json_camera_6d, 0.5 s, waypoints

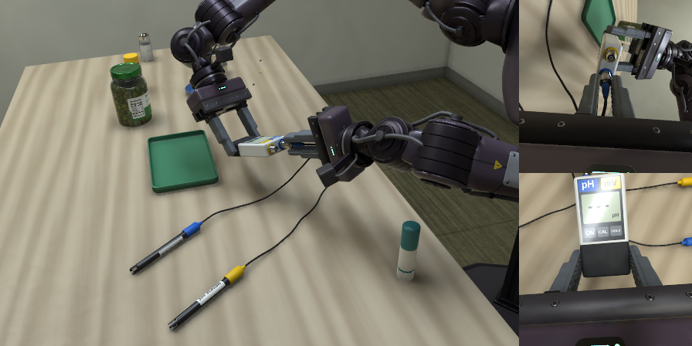R -30 -55 970, 48 87 -10, -73 33 -60, 54. L 59 -50 889, -65 -5 76, -33 -88 -33, 14. Camera 565, -5 -84 -54
{"right": {"position": [-0.030, -0.055, 0.970], "rotation": [0.489, -0.358, -0.795, -0.731, 0.329, -0.598], "gripper": 0.054}, "left": {"position": [0.059, -0.050, 0.889], "rotation": [-0.687, 0.465, -0.558, -0.328, -0.884, -0.334], "gripper": 0.014}}

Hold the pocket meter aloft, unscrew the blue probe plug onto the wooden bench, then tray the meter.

{"right": {"position": [-0.030, -0.056, 0.971], "rotation": [0.496, -0.359, -0.790, -0.724, 0.331, -0.605], "gripper": 0.044}, "left": {"position": [0.060, -0.050, 0.888], "rotation": [-0.685, 0.467, -0.559, -0.323, -0.883, -0.341], "gripper": 0.029}}
